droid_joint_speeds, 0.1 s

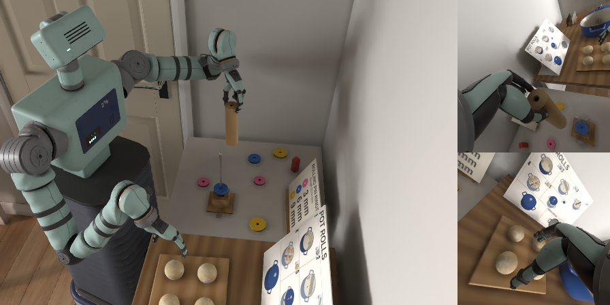R joints 22 15 -9 130 63 -141 76, 427 -190 242, 0 0 -100, 100 0 0, 81, tips 13 -10 103, 18 89 104, 3 90 105. L joints 46 59 0 121 124 -123 79, 422 236 443, -8 -22 -97, -94 35 -1, 23, tips 12 -15 104, 13 -63 105, 5 -38 53. Torso joints 317. Base. Camera 872 -745 1262, -31 66 -69, 90 43 0

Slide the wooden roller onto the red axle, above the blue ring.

[-0.03, 0.03, -0.03, -0.02, -0.06, 0.09, -0.03, 0.00, 0.000, 0.000, 0.000, 0.000, 0.000, 0.000, 0.000, 0.000, 0.000, 0.07, -0.15, -0.19, 0.18, 0.08, -0.03, 0.00, 0.90, 0.000, 0.000, 0.000, 0.000, 0.000, 0.000, 0.000, 0.000, 0.000, 0.011, 0.000, 0.000, 0.00]
